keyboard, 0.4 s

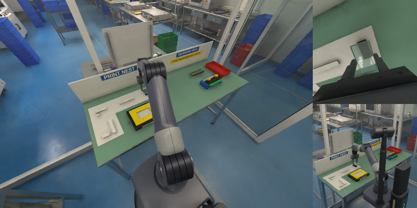R -90 625 708, 0 100 0, 90 0 45, 54. Base. Camera 692, 0 76 65, 100 0 0

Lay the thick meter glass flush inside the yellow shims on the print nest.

> d1 r11 s72 e29 x10
